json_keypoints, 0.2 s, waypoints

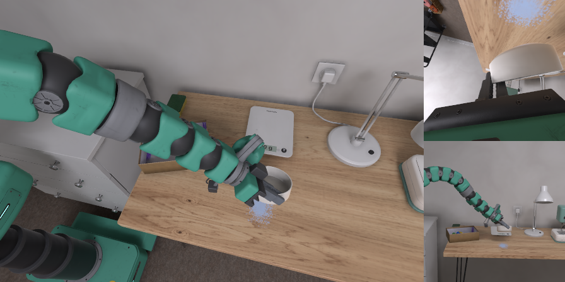R 791 258 155, 80 -6 -59, -23 89 -40, 8. Camera 708 48 664, -18 55 -82, 97 23 -5
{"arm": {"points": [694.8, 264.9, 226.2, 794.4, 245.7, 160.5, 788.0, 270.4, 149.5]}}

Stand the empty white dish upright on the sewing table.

{"arm": {"points": [732.6, 245.0, 199.7, 830.8, 233.0, 130.9, 827.5, 252.1, 125.9]}}
